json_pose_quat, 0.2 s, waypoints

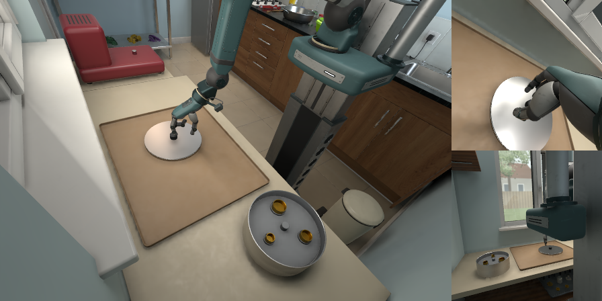R 562 -107 93, 2 7 -100, 94 -34 0, 29, tips 15 17 124, 15 77 125, 6 44 74. Base. Camera 815 434 626, -46 -53 -71, -83 54 14
{"arm": {"position": [0.562, -0.107, 0.093], "rotation": [0.022, -0.818, -0.574, -0.030], "gripper": 0.029, "thumb": [0.015, 0.017, 0.124], "index": [0.015, 0.077, 0.125], "middle": [0.006, 0.044, 0.074]}, "base": [0.000, 0.000, 0.000]}

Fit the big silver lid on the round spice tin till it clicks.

{"arm": {"position": [0.575, -0.155, 0.084], "rotation": [0.004, -0.819, -0.574, -0.009], "thumb": [0.015, 0.016, 0.124], "middle": [0.006, 0.044, 0.073]}}
